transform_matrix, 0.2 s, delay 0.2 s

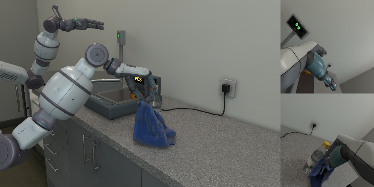R 927 -389 174, 34 -6 -94, 92 -16 35, 0, tips 23 47 154, 30 65 156, 6 61 152. L 777 162 448, 47 -88 -10, -88 -47 0, 119, tips 21 13 152, 30 -130 154, 6 -130 154. Camera 644 -1240 446, 28 92 -27, 96 -29 2
right matrix: 0.168 0.925 0.341 0.927 0.986 -0.159 -0.056 -0.389 0.003 0.345 -0.938 0.174; gripper: 0.000; thumb: 0.023 0.047 0.154; index: 0.030 0.065 0.156; middle: 0.006 0.061 0.152
left matrix: 0.047 -0.881 0.471 0.777 -0.093 -0.473 -0.876 0.162 0.995 -0.002 -0.105 0.448; gripper: 0.119; thumb: 0.021 0.013 0.152; index: 0.030 -0.130 0.154; middle: 0.006 -0.130 0.154

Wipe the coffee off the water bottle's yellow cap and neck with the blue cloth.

right matrix: 0.166 0.927 0.337 0.952 0.986 -0.157 -0.054 -0.410 0.003 0.341 -0.940 0.166; thumb: 0.026 0.081 0.138; index: 0.028 0.039 0.143; middle: 0.006 0.057 0.149
left matrix: 0.048 -0.881 0.471 0.777 -0.094 -0.474 -0.876 0.162 0.994 -0.002 -0.105 0.448
